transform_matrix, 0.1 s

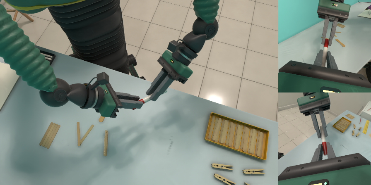R 611 -27 129, 23 73 -65, 94 0 33, 17. L 611 31 128, 24 -77 -60, -93 0 -37, 16. Camera 813 -120 747, -34 17 -92, 46 89 -1
right matrix: -0.245 0.943 0.226 0.611 0.685 0.003 0.729 -0.027 0.686 0.334 -0.646 0.129; gripper: 0.017
left matrix: -0.282 -0.930 0.236 0.611 -0.643 0.001 -0.766 0.031 0.712 -0.368 -0.598 0.128; gripper: 0.016

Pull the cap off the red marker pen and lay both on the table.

right matrix: -0.303 0.908 0.289 0.610 0.694 0.002 0.720 -0.038 0.654 0.418 -0.631 0.128; gripper: 0.000
left matrix: -0.280 -0.928 0.247 0.612 -0.650 -0.006 -0.760 0.036 0.706 -0.374 -0.602 0.128; gripper: 0.000
